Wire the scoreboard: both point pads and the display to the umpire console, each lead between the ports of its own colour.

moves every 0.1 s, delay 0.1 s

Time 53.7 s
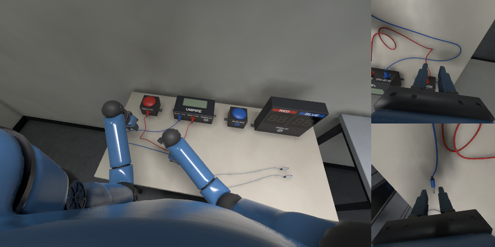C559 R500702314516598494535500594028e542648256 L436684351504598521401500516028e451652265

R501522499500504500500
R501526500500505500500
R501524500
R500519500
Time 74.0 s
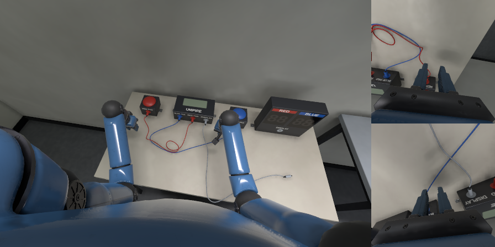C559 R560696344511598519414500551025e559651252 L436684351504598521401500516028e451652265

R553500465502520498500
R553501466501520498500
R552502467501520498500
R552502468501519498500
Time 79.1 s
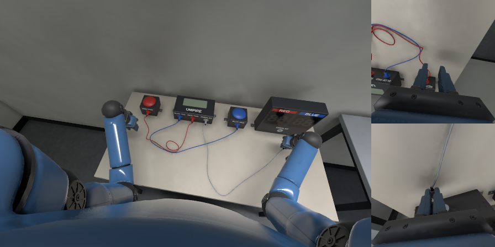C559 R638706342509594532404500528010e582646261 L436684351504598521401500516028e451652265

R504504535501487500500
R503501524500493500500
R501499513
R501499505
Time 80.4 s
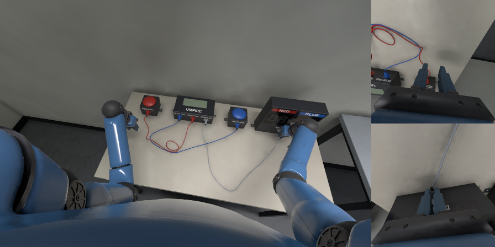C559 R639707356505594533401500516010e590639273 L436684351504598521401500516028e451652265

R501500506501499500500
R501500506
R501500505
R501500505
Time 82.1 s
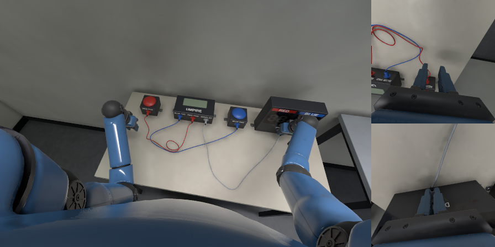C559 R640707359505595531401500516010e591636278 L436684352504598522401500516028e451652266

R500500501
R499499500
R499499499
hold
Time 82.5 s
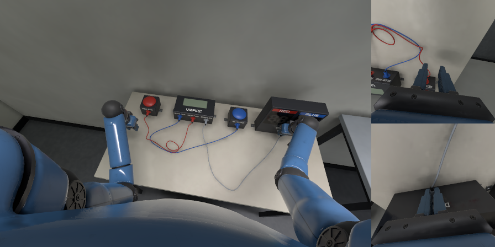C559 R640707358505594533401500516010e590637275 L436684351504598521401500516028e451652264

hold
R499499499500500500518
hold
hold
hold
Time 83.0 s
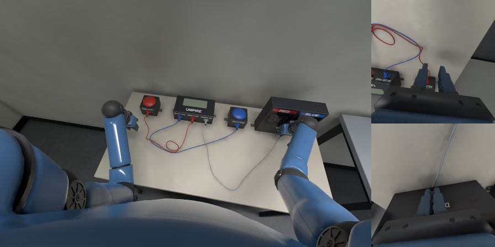C559 R640707358505594533401500516010e590637275 L436684351504598521401500516028e451652264

hold
hold
R500498498500500500511
R499494495
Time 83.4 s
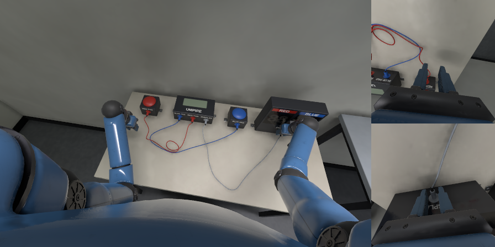C559 R640707358505594533401500516035e590638275 L436684351504598521401500516028e451652265

R498486487500500500540
R496478476
R494472465500500500540
R492469457499500500526
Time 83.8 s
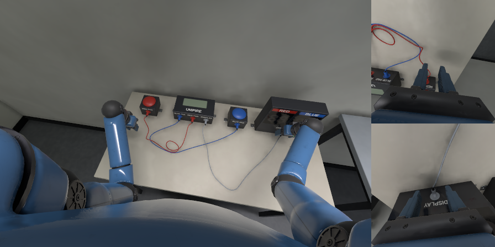C559 R638700350505594533401500516075e585644265 L436685351504598521401500516028e451652264

R492472454498500501500
R493479455
R494487464
R496493476499500500500
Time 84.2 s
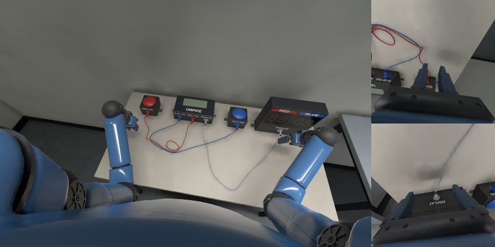C559 R635689331505595532401500516093e579649253 L436684351504598521401500516028e451652265

R498497487
hold
hold
hold
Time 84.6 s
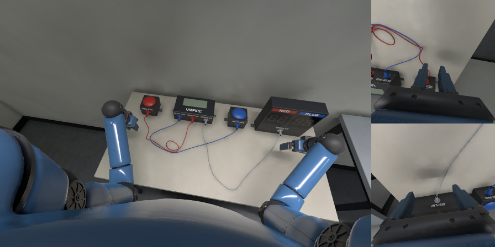C559 R634687326505595531401500516093e577650251 L436684351504598521401500516028e451652265

hold
hold
hold
hold
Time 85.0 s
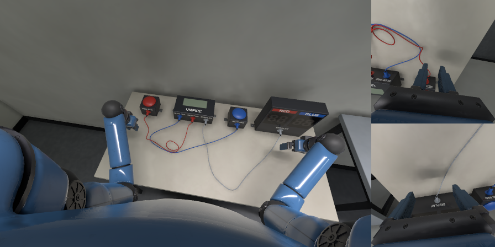C559 R634687326505595531401500516093e577650251 L436684351504598521401500516028e451652264

hold
hold
hold
hold
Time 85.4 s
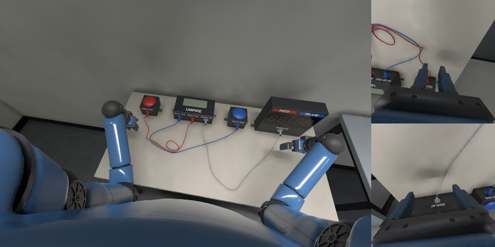C559 R634687326505595531401500516093e577650251 L436684351504598521401500516028e451652264

done
